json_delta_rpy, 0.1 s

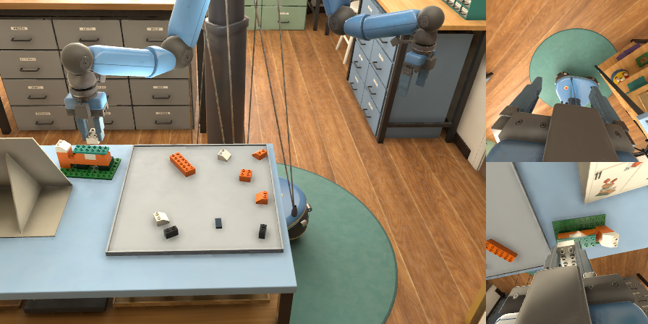R 119 -679 990, 1 0 -100, -69 -72 0, 30. L 551 217 1007, 0 0 -100, 0 -100 0, 94. Base. Camera 1158 -1093 1698, -58 55 -60, 67 74 2

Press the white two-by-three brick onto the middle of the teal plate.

{"right": {"position": {"x": -8.3, "y": -2.4, "z": -6.2}, "grip": 0.22}}
